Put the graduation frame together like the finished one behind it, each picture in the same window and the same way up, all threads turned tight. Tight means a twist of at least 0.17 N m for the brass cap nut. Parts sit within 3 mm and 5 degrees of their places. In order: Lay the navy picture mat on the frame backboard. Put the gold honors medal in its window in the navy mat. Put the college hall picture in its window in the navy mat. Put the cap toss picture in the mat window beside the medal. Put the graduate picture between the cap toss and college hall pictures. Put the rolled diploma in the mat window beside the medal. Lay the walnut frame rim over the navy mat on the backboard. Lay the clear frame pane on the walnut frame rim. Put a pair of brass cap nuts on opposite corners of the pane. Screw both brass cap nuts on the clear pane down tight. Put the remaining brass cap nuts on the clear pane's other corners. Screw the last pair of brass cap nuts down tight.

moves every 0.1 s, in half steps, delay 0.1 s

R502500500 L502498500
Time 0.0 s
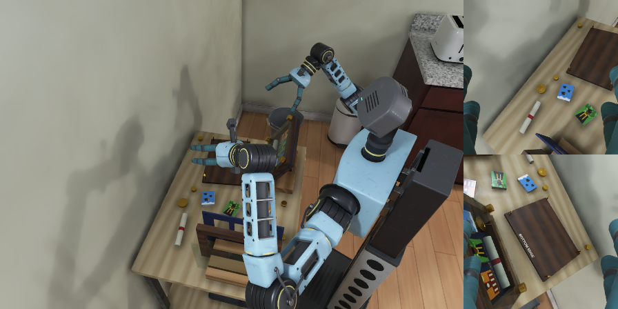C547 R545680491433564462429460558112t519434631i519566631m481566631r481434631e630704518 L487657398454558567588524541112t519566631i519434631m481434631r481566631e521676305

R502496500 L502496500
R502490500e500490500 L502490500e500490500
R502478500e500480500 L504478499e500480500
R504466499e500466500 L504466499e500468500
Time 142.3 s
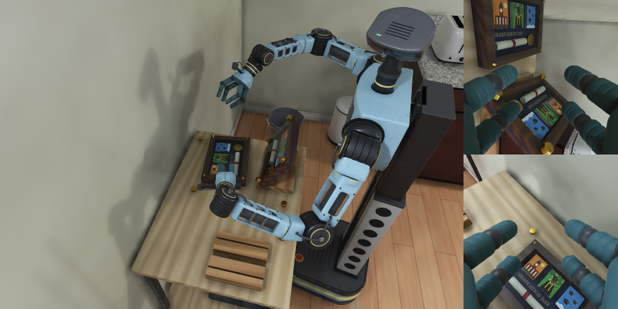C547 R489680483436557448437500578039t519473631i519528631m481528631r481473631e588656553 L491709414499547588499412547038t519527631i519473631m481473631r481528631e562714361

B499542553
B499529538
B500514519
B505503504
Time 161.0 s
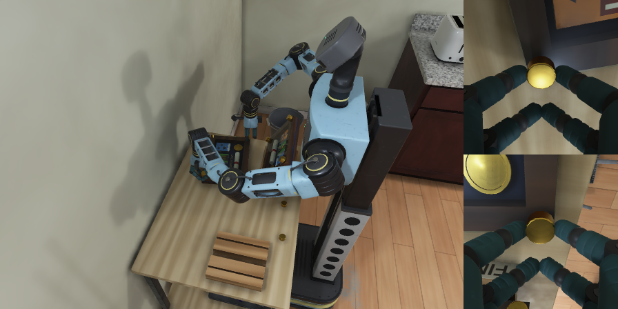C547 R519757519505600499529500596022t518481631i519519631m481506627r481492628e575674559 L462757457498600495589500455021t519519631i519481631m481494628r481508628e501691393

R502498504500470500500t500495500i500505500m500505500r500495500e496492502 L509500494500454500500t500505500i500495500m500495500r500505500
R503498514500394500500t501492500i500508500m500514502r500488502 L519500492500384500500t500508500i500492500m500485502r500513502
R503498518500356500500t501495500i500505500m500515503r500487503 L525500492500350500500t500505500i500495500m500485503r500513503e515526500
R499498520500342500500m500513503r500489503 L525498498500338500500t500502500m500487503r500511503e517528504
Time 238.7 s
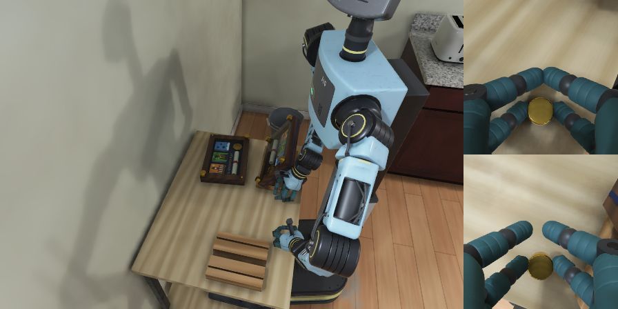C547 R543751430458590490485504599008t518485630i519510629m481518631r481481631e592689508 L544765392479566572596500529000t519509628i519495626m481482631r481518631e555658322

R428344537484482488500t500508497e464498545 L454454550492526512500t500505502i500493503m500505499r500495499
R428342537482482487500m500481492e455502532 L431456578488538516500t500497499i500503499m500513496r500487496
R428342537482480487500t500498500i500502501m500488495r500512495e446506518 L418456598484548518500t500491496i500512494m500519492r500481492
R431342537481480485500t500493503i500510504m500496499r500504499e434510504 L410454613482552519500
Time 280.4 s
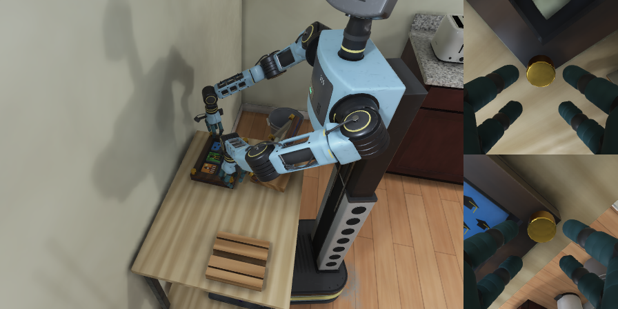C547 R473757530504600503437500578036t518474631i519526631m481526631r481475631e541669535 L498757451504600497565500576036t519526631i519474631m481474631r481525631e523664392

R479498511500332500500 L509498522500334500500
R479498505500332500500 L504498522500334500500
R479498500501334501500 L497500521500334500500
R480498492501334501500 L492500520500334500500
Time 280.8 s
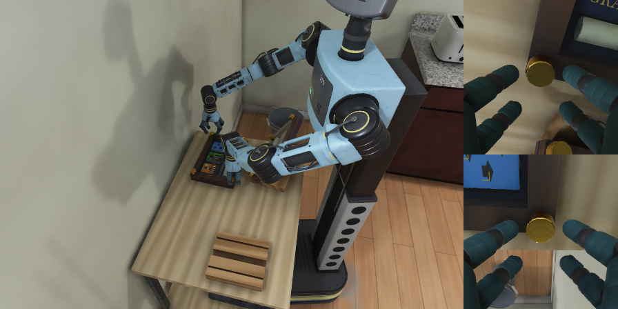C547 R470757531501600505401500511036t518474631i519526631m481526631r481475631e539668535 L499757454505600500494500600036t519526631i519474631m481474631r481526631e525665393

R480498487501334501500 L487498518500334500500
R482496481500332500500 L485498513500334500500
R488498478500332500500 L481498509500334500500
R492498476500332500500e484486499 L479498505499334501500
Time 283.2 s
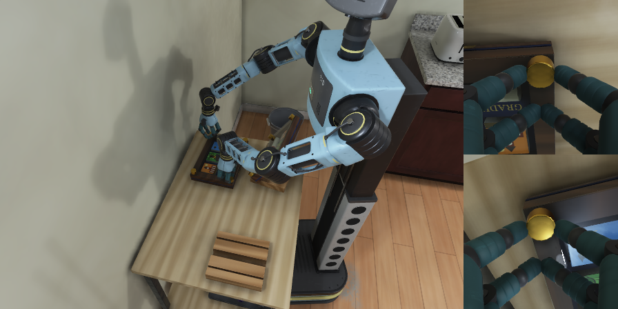C547 R467757523497600496576500435019t518483631i519518631m481507627r481494627e534664536 L490758456496600503448500415019t519517630i519482631m481494627r481506627e529670395

R495498520500654500500t500506499i500491498m500502501r500498501 L523498510500652500500t500493498i500512496m500499500r500501500
R500498521500654500500t500505498i500493498m500504501r500496501 L524498506500652500500t500494498i500511496m500498500r500502500
R504498520500654500500t500504499i500494499m500504502r500496502 L526496502500652500500t500494498i500509497m500497501r500503501
R509498519500654500500t500503499i500495499m500505502r500496502 L525498496500652500500
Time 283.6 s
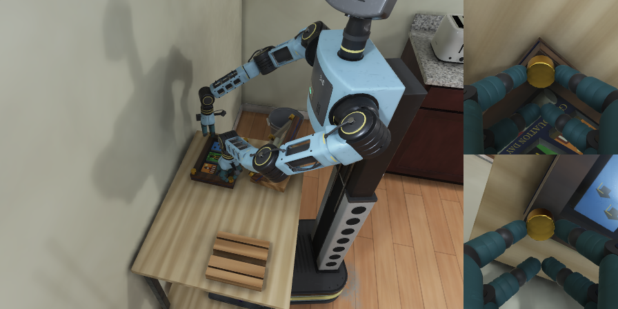C547 R465757527495600500504500400020t518482631i519518631m481509628r481491628e535665535 L493758458499600505402500479020t519518631i519482631m481492627r481508627e528668395

R514498518500654500500t500505499i500494498m500502501r500498501 L525498490500654500500t500492498i500512496m500502500r500498500
R518498516501654501500 L523498486501654499500t500491497i500514495m500504498r500496498
R519496512501654501500t500504499e507506501 L521498484501654499500
R522498509500654500500i500495498m500501500r500499500e507506501 L518498481500652500500t500492497i500512495m500501499r500499499
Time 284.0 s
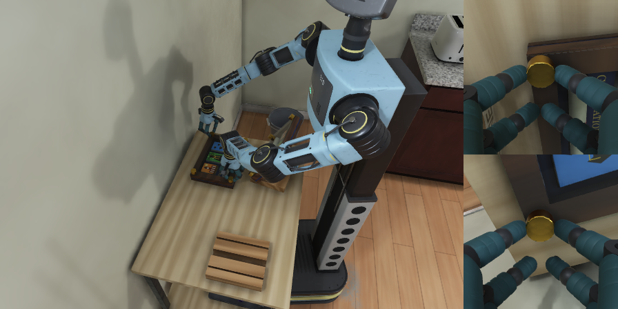C547 R467757530496600504430500429020t518482631i519518631m481512630r481489630e537666535 L497758458503600504418500557019t519518631i519482631m481493627r481507627e526667394

R523496505500654500500t501503499i500496499m500502500r500498500e507506501 L515498478500652500500t500493498i500511497m500499501r500501501
R526498502500654500500i500497499 L510498474500652500500
R525496496500654500500i500495499m500500501r500499500 L505496474500652500500i500512496
R524498492500654500500t500506498i500491497m500496499r500504499 L500498473500652500500i500511496
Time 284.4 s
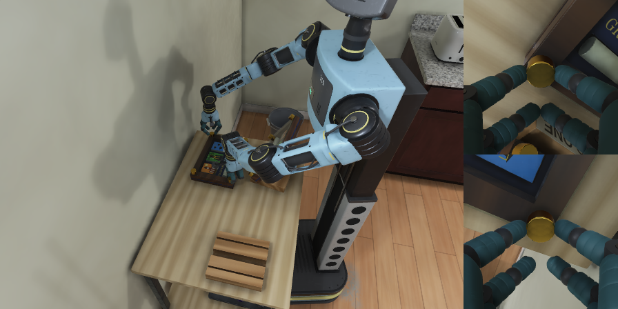C547 R470757531500600505400500502021t519482631i519519631m481514630r481487630e539668535 L499758455505600501485500599020t519518631i519482631m481492628r481508628e524665393

R522498488500654500500t500508497i500488496m500493497r500507497 L496498475500652500500t499494498i500509497m500498500r500502500
R521498486500654500500r500506498 L492498476500652500500t499495499i500507498m500497501r500503501
R519498482500654500500t500506498i500490497m500498499r500502499 L488498481499654499500t500496499i500506498m500496501r500504501
R515496478500654500500t500504499i500493498e508514488 L485498484500654500500i500505499m500498501r500502501
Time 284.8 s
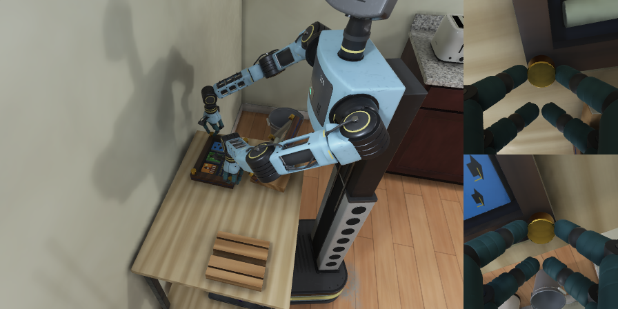C547 R473757530504600503433500575020t518482631i519518631m481508628r481492628e541670534 L498758451504600497561500579020t519519631i519482631m481490628r481510628e522663392

R510498477500656500500t500502500i500498500m500501501e505514486 L482498487500654500500t500499500i500502500m500501500r500499500
R507498477501648499500t500499500i500501499m500502500r500498500 L481498491500646500500t500501500i500499500m500501499r500499499
R505498483500610500500t500497500i500503500m500504501r500496501 L487498493500608500500t500503500i500497500m500499500r500501500
R502498489500564500500t500495500i500504500m500506501r500494501 Lt500505500i500495500m500496500r500504500
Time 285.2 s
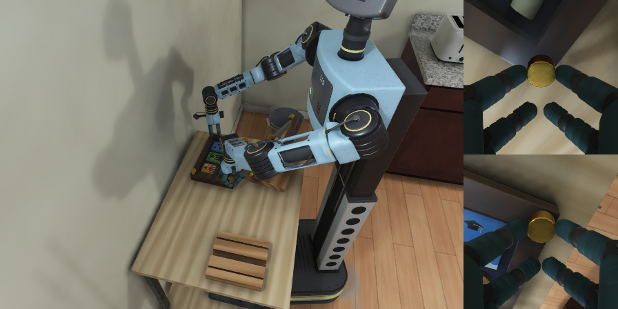C547 R475757526505600500508500600023t518481631i519520631m481509628r481491628e542673532 L495757449500600495599500511023t519520631i519480632m481490628r481510628e521661393

Rt500492500i500507500m500512502r500487502 Lt500507500i500493500m500488502r500512502
Rt500495500i500505500m500512502r500487502 Lt500504500i500495500m500488502r500513502
Ri500502500m500510502r500489502 L501498499m500490502
Rm500506501 Lm500494501r500506501
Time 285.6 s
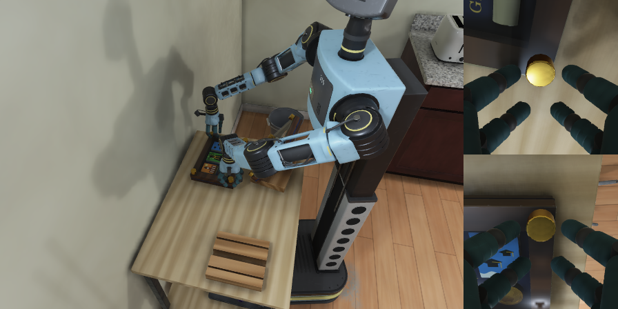C547 R474757526505600498527500596036t518474631i519526631m481521630r481479630e543673532 L494757449500600495600500493035t519526631i519474632m481479630r481521630e521660393

Rm500504501 L501498499500496500500
R503500497r500498500 L507500498500470500500m500498500r500502500
R503502497500502500500t500506500i500494500m500494500r500506500 L511502500500444500500t500493499i500507499m500506500r500495500
Rt500512500i500488500m500488500r500512500 L511502500499446501500t500487499i500513499m500511500r500489500
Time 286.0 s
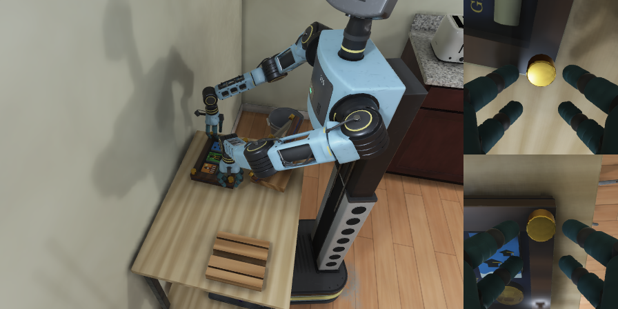C547 R475757526505600498527500596035t518475631i519526631m481525631r481475631e543673532 L494757449500600495600500499035t519526631i519474632m481475631r481525631e521661393

Rt500512500i500488500 L508502500499464501500t500488500i500512500m500511501r500489501
Rt500508497i500487496m500487496r500512496 Lt500497499i500506498m500505498r500495498
Rt500518491i500470484m500474486r500526486 Lt500486493i500523489m500520490r500480490
Rt500528483i500457469m500463473r500536473 Lt500475485i500539474m500534477r500466477
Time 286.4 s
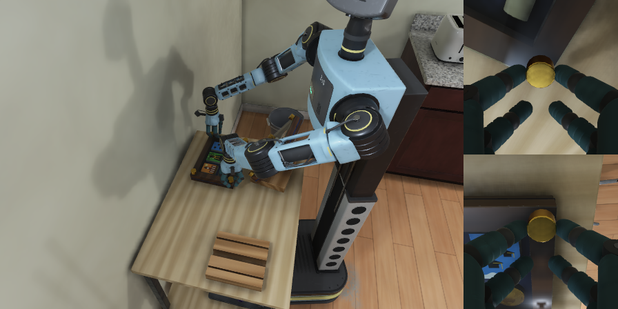C547 R475758526505600498527500596020t518483631i519519632m481510629r481489629e543673532 L495758449501600494598500519020t519518631i519481632m481486630r481514630e522661394

R501498499500502500500t500530482i500456467m500469475r500531475 L501498499500502500500t500470482i500544468m500535473r500465473
R501496496501516501500t500532481i500454465m500468474r500531475 L500498497500514500500t500471483m500528478r500472478
R500496494501530501500 L497498497500530500500t500469483i500545467m500530477r500470477
R500496492500540500500t501527486i500459473m500474481r500526482 L496498499501540499500
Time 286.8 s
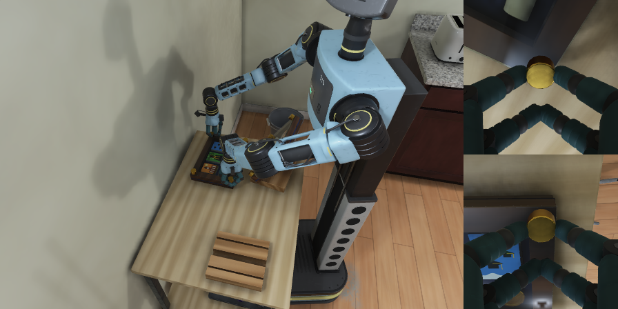C547 R475758525505600499531500595017t518484630i519517631m481504626r481495626e543673531 L495758449501600494599500516017t519516629i519483631m481495626r481505625e522661394

R500496492500542500500t501521490i500466481m500481488r500519489 L496498499501544499500
R500496494500532500500t501520491i500468482m500482489r500517490 L497498497500532500500
Rt500523489i500463478m500478486r500522486
Rt500526487i500460474m500474482r500526482 L501498499501508501500
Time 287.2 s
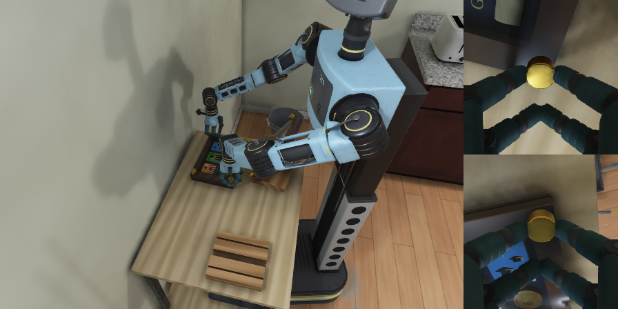C547 R474758525505600498549500587018t518484630i519518631m481505626r481494626e543674530 L494758449500600494600500496017t519516630i519483631m481495626r481505626e522661394

Rt501529484i500456469m500471478r500529478
Rt501531482i500454465m500468474r500532475
hold
R503498497500504500500m500469474 L501498499500502500500
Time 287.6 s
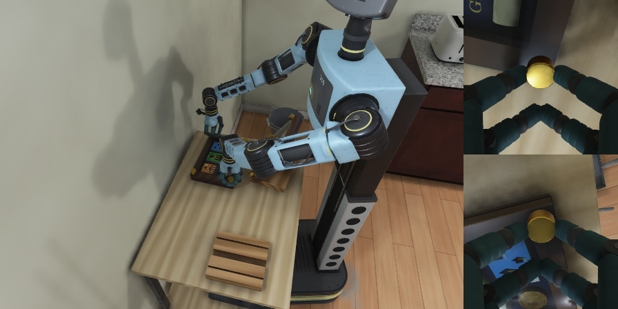C547 R474758525505600498551500586017t518484630i519517631m481504626r481495626e543674530 L494758449499600495600501494017t519516630i519483631m481495626r481505626e521661394

R503496497500512500500 L501498499500508500500
R501496496500520500500 L500498500500516500500
R500496494499528501500 L499498499500522500500
R500498494500530503500 L499498499500522500500
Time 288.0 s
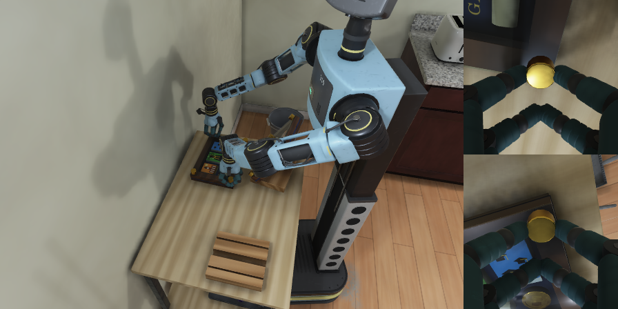C547 R474758524505600497556499583017t518484630i519517631m481504626r481495626e543674530 L494758449499600495599501490017t519516630i519483631m481495626r481505626e521660394

R501498496500524503500 L499498499500518500500
hold
hold
hold
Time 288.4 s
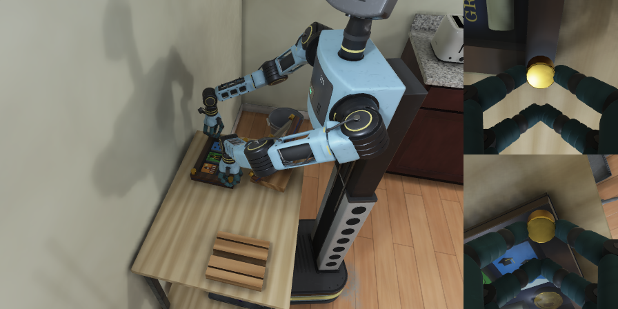C547 R474758524504600497565500576017t518484630i519517631m481504626r481495626e543675530 L493758449498600494598500481017t520516630i519483631m481495626r481505626e521660394

R503496497500502500500
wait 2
R503496497500512500500 L501498499500506500500
R501496496500522500500 L501498499500512500500
R500496494500530500500 L500498500500518500500
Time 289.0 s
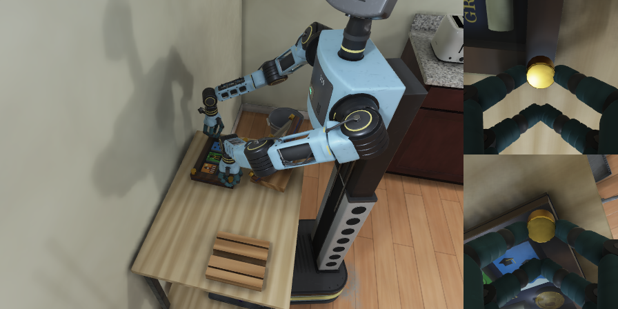C547 R474758524504600497567500575017t518484630i519517631m481504626r481495626e543675530 L493758449498600494598500480017t520516630i519483631m481495626r481505626e521660394

R498496496500530500500 L500498500501520499500
R500496497500524500500
hold
hold
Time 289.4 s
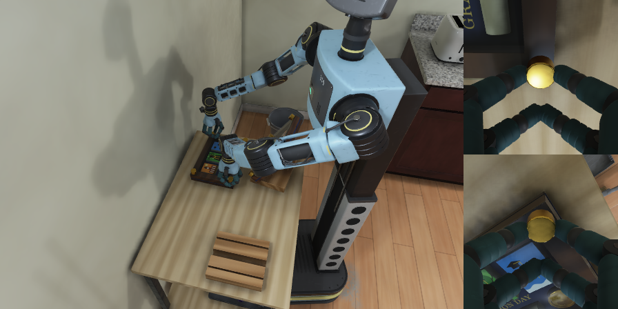C547 R473758523504600496576500565017t517484630i519517631m481504626r481495626e543675529 L493758449498600495596500471017t520516629i519483631m481495626r481505626e521660395

R501496499 Lt499470483i501545466m500530476
L501498499500502500500
hold
R500496500501502501500
R499496501501510501500
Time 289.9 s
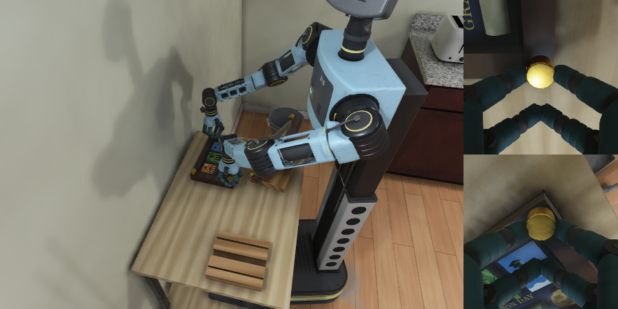C547 R473758523504600496578499563017t518484630i519517631m481504626r481495626e543676528 L493758449498600495596500471017t520516629i519483631m481495626r481505626e521660395

R497498500501520501500
R497496500500528503500i499454464
R496496499500530503500
hold
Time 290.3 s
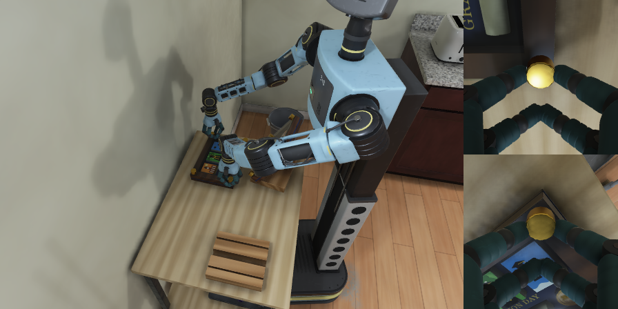C547 R473758523503600496582499557016t518484630i519517631m481504626r481495626e543676528 L493758449498600495596500471017t520516629i519483631m481495626r481505626e521660395

R497496503500514500500
hold
hold
Li501545465
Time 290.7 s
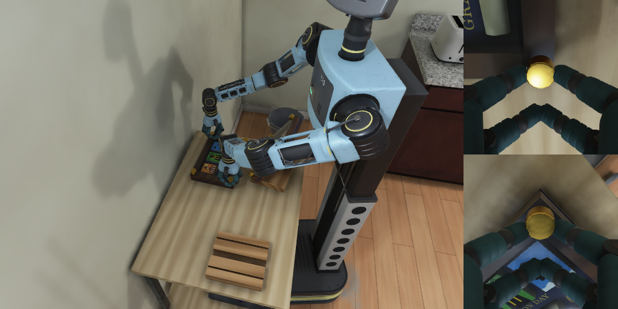C547 R473758522503600495587500549016t517484630i519516631m481504626r481495626e543676527 L493758449498600495596500471017t520516629i519483631m481495626r481505626e521660395

Ri499455465 Li501545465
Rt501524488i499463476m500475482r500525482 Lt499476489i501537477m500524484r500476484
Rt500509497i500486494m500491495r500509495 Lt500492497i501514494m500509495r500491495
Rt500499500i500501500m500501500r500499500 Lt500501500i500499500m500499500r500501500
Rt500497500i500503500m500503500r500497500 L503498500t500503500i500497500m500497500r500503500
Rt501495500i500504500m500504500r500496500 Lt500504500i500495500m500496500r500504500
Rt501490500i500509499m500515502r500486502 Lt499509501i500492500m500486503r500514503
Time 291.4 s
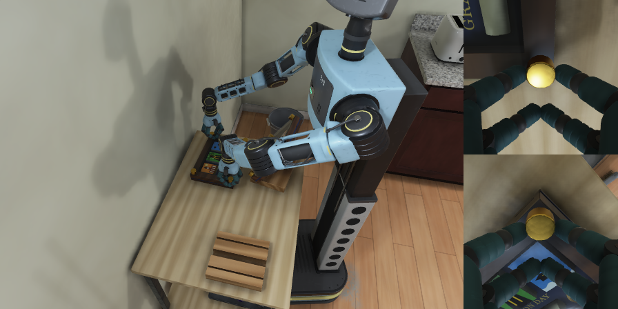C547 R473758523503600495587500549023t517480630i519519631m481507627r481492627e543676528 L493758449499600495595500470023t520520630i519480631m481493627r481508626e521660395

R503498497t501490501i500508500m500516504r500484504 Lt499509501m500484504r500516504
Rt501496500i500505500m500514503r500486503 Lt499504500i500496500m500486503r500514503
Rt501500500m500509502r500491502 Lt499501500m500491502r500509502
Lm500495501
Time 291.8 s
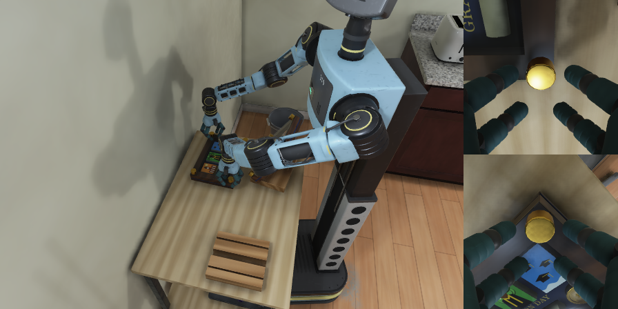C547 R473758523503600495587500548039t518472631i519527631m481523630r481477630e543676528 L493758450499600495595500470038t519527631i519473631m481477630r481523630e521660395

R501498499 Lm500497501r500503501
hold
Rm500501500r500499500
Lm500499500
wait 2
R509496502501452501500e496490513
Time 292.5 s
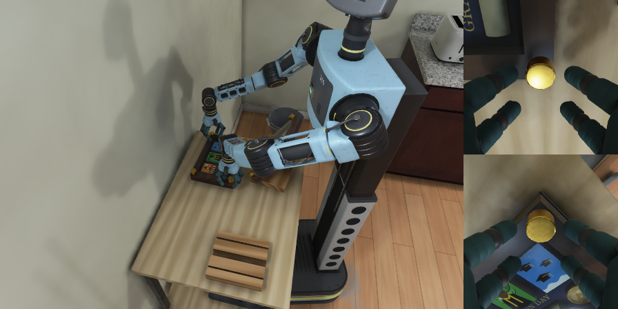C547 R472758523503600495587500548038t519473631i519527631m481527631r481474631e543676527 L493758450499600495595500470038t518527631i519473631m481473631r481526631e521660395

R513494509501402501500e497484524
R516494515500362500500
R515496519500344500500
R511496521500338500500
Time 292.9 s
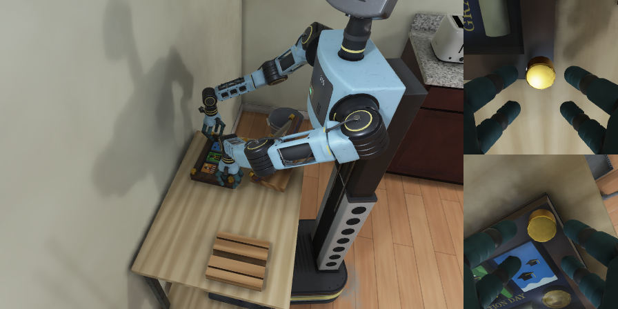C547 R474757524504600498555500583038t519473631i519527631m481527631r481473631e543674531 L493758450499600495595500470038t518527631i519473631m481473631r481526631e521660395

R505494524500336500500
R501494523500336500500
R497496521501336499500
R491496519501336499500
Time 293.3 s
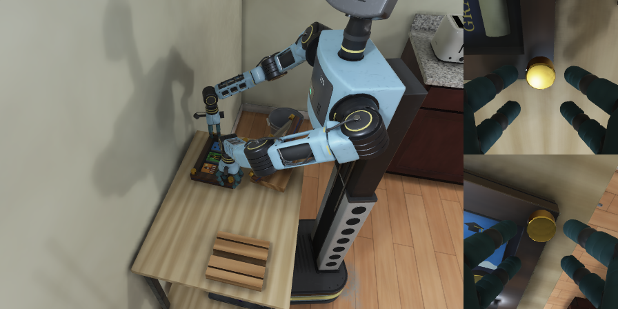C547 R474757528505600501482500598038t519473631i519527631m481527631r481473631e542672534 L493758450499600495595500470038t518527631i519473631m481473631r481526631e521660395

R487498518501336499500
R484498512500336500500
R479500508500338500500e477480501
R479500502500336500500e477482501
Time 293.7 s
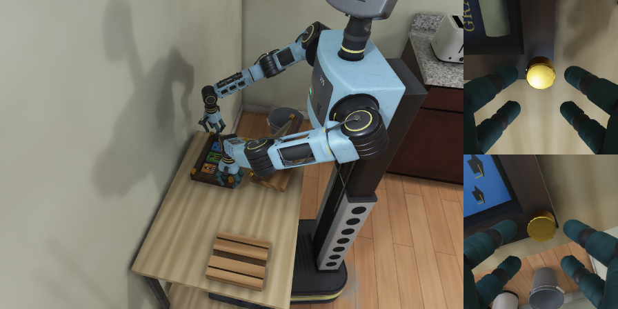C547 R472757531503600505413500549038t519473631i519527631m481527631r481473631e540669535 L493758450499600495595500470038t518527631i519473631m481473631r481526631e521660395

R479498500500344500500
R486498498500384500500
hold
hold
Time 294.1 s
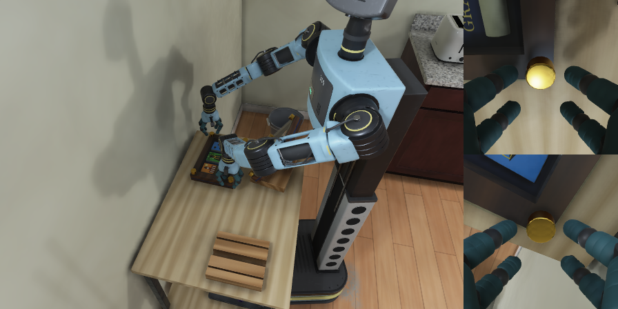C547 R469757531498600505406500465038t519473631i519527631m481527631r481473631e537666536 L493758450499600495595500470038t518527631i519473631m481473631r481526631e521660395

hold
hold
hold
Rt500505500i500494500m500495500r500505500
Rt500501500i500498500m500498500r500501500
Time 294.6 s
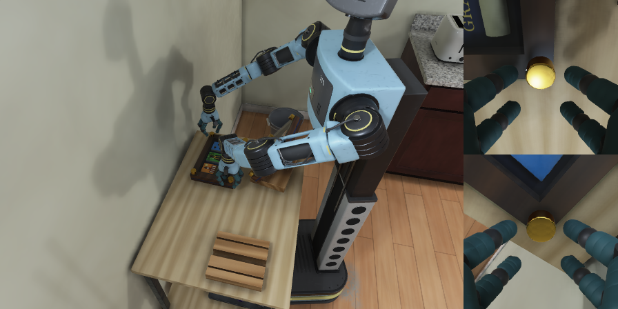C547 R468757531498600505409500459038t519473631i519527631m481527631r481473631e537666536 L493758450499600495595500470038t518527631i519473631m481473631r481526631e521660395

Rt500505499i500492498m500492498r500508498
Rt500504500i500495500m500496500r500504500
Rm500496501
Rt500503501i500497501m500497501r500502501
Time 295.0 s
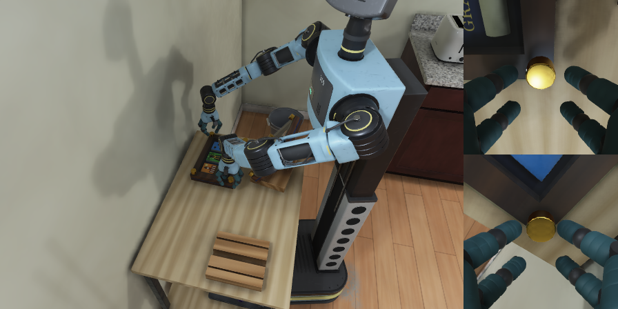C547 R468757531498600505409500459026t519478630i519520630m481521630r481479630e537666536 L493758450499600495595500470038t518527631i519473631m481473631r481526631e521660395

Rt500504501i500502501m500497501r500503501
Rt500501500i500497499m500497499r500502500
R501498499t500505498i500489496m500490496r500509497
Rt500509496i500482493m500484493r500515494
Rt500511495i500481492m500484493r500515493
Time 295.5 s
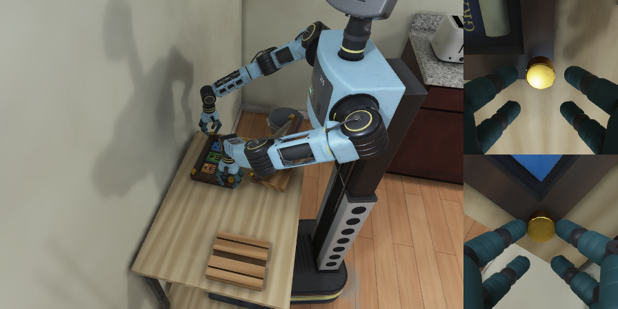C547 R468757531498600505409500459021t519481631i519519631m481515630r481483630e537666536 L493758450499600495595500470038t518527631i519473631m481473631r481526631e521660395

Rt500512496i500480493m500488495r500512495
R504496498500506500500m500493498
R508496500500540500500t500512496
R516496501500582500500
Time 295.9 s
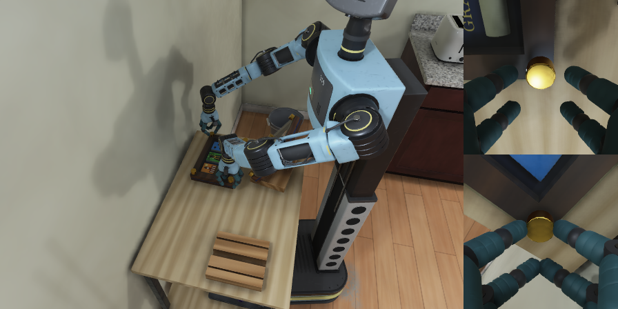C547 R468757531498600505408500460019t519482630i519517631m481505626r481493627e537666535 L493758450499600495595500470038t518527631i519473631m481473631r481526631e521660395

R521498500500616500500t500511496i500482492m500494497r500506497
R524498498500634500500i500483493m500496498r500505498
R524498498501640499500t500509497r500504498
R522498493500642500500t500508498i500486495m500499500r500501500
